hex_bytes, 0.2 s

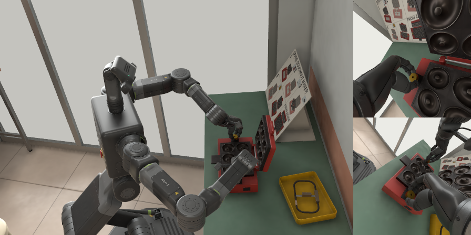R 97 1287 1162, 0 100 0, -8 0 100, 20, tips 17 30 124, 23 64 125, 6 64 124, -10 43 56, -22 42 51. L 113 1285 1416, 0 100 0, -65 0 -76, 19, tips 15 -30 124, 23 -64 125, 5 -65 124, -10 -43 56, -22 -42 51. Base. Camera 1372, -8 62 78, 99 12 0

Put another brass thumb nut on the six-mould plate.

800800800805807B69F358008008008008008008008008008008008008008008008008027F27F87FEB68F3D800800800800800800800800800800800800800800800800800800
